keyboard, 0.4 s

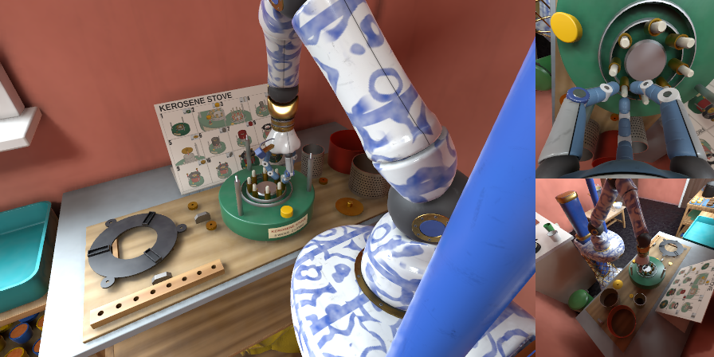R 28 459 656, 0 100 0, -35 0 94, 19, tips 0 -18 146, 15 9 146, -15 8 147. Base. Camera 1366, -2 58 81, 100 3 0

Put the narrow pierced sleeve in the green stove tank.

> d15 r32 w25 e3 z26 thumb 0 -16 0 index 12 8 0 middle -13 7 0
